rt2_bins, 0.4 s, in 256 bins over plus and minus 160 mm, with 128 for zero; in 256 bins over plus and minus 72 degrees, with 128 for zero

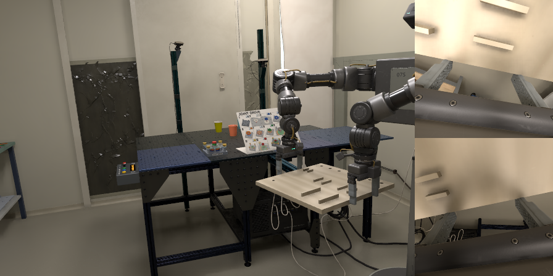R 510 -315 110, -1 -2 -100, 100 -4 0, 102. L 526 55 110, -1 2 -100, -100 4 1, 102. Base. Camera 1504 718 574, -49 -85 -20, -86 51 -7

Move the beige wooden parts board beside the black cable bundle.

0 128 128 128 128 128 128 18 128 128 128 128 128 128 18 30 121 143
